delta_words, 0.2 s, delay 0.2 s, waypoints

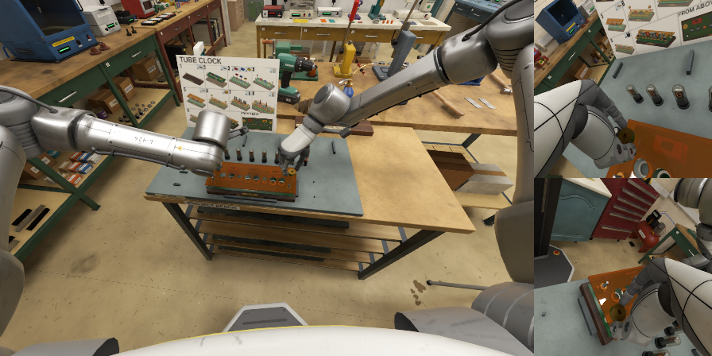R 83 468 425, -1 100 1, -87 0 -49, 15, tips 15 29 134, 17 73 135, 7 47 79, -11 43 70. L -178 469 457, 2 100 1, 64 -1 -77, 14, tips 15 -29 134, 17 -72 136, 7 -46 78, -11 -44 70. Base. Head -4 50. Camera 554, 0 77 64, 100 0 0

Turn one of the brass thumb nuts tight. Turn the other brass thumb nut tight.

R right 1 near 1 tipnear 1 ccw 4 close 1t500501500i500500500m500500500r500500500 L left 1 near 1 tipnear 1 ccw 4 tipleft 1 close 1t500500500i500500500m501500499r500500501 B500500500 E505499
